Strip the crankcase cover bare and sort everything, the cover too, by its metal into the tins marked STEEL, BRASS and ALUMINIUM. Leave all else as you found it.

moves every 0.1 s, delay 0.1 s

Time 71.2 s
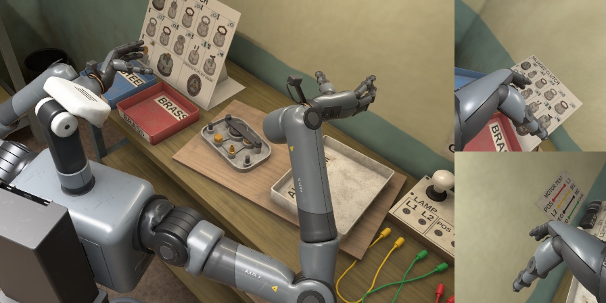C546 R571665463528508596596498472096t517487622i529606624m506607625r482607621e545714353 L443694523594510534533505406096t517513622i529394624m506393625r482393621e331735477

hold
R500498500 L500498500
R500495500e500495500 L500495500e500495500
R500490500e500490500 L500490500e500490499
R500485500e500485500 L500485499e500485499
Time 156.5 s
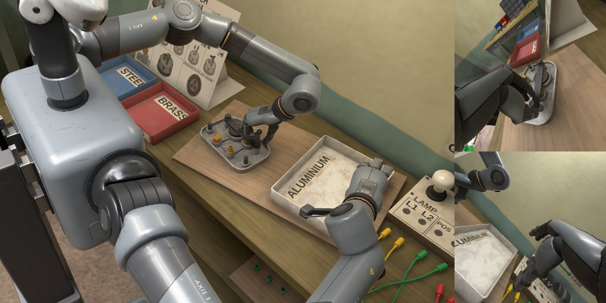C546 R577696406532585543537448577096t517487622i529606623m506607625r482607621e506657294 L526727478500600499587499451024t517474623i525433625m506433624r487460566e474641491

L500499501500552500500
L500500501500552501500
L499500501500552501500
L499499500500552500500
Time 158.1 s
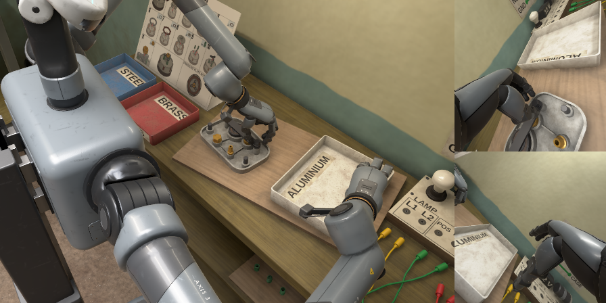C546 R577696406532585543537448577096t517487622i529606623m506607625r482607621e506657294 L526727478500600501401500490024t517474623i525433625m506433624r487460566e449616508

Lt500496500i499506499
Lt500496500i499506499m500505500
Lt500501500i499505500m500505500
Li500499500m500505500
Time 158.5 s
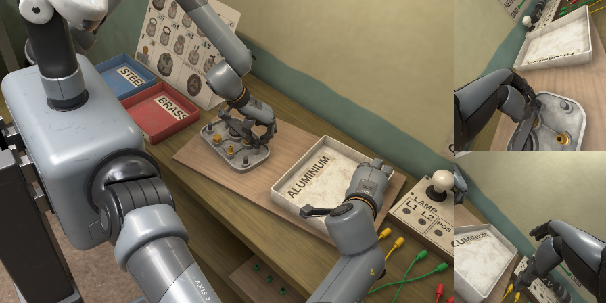C546 R577696406532585543537448577096t517487622i529606623m506607625r482607621e506657294 L526728478500600500400500496015t516470623i525439625m506439624r487460566e449615507

Li500499500m500505500
Lm500505500
Lm500505500
Lt501495499i500504499m500501499
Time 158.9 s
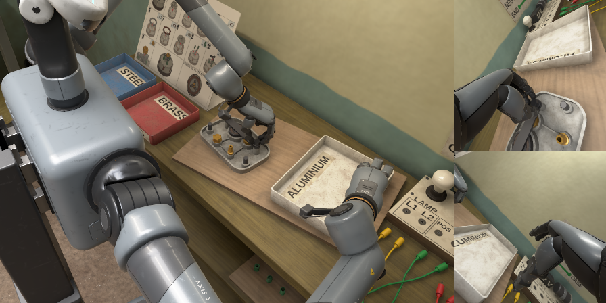C546 R577696406532585543537448577096t517487622i529606623m506607625r482607621e506657294 L526728478500600500400500496014t516472623i525439625m506445625r487460566e449615507

Lt501489498i499507498m500503498r500500498
Lt502484496i499509497m500505497r500500497
Li499509497
Lt502486496i499510497r500500497
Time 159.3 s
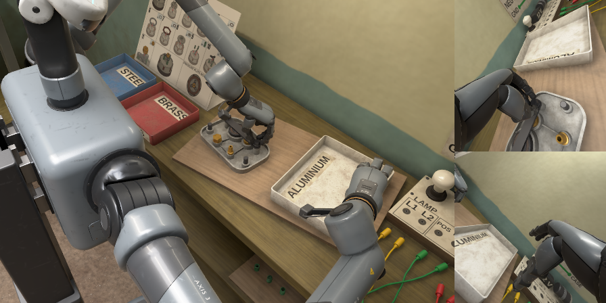C546 R577696406532585543537448577096t517487622i529606623m506607625r482607621e506657294 L526728478500600500400500496006t516468623i525440625m506451622r487460564e449615507

Li499511497m500502499r500500497
R500500500 Lt503486496
Lr500500497
L500500500500498500500t503485496i499512496m500501500
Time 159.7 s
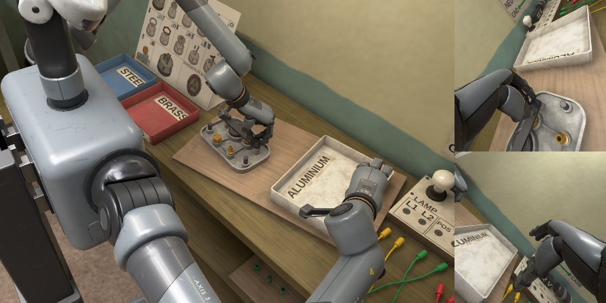C546 R577696406532585543537448577096t517487622i529606623m506607625r482607621e506657294 L526728478500600500400500496005t516468623i525440625m506453621r487460561e449615507

L500500500500492500500
L499500500500486499500r500499498
L499499500501478499500
L499499501501472500500e510508497
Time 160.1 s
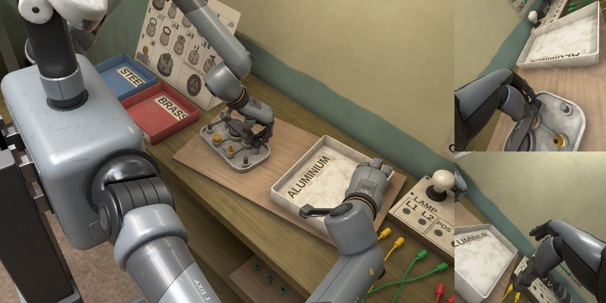C546 R577696406532585543537448577096t517487622i529606623m506607625r482607621e506657294 L525728478500600500402500480004t516467623i525440625m506454621r487459558e449619509

L500500500500468500500r500499499
L500500500500465500500
L499499499501462499500
L499499499501458500500e526509484
